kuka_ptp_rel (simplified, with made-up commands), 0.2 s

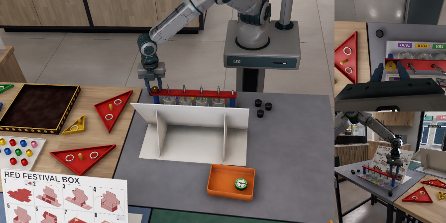R joints 20 45 -37 89 30 57 106, 460 -400 119, -1 0 -100, -14 99 0, 39. Torso joints 529. Base. Camera 1677 2 1202, -69 -20 -69, -19 98 -10

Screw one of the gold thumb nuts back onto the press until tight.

PTP_REL {A1 3.83, A2 -1.77, A3 6.08, A4 0.23, A5 -4.88, A6 -1.86, A7 -22.53}
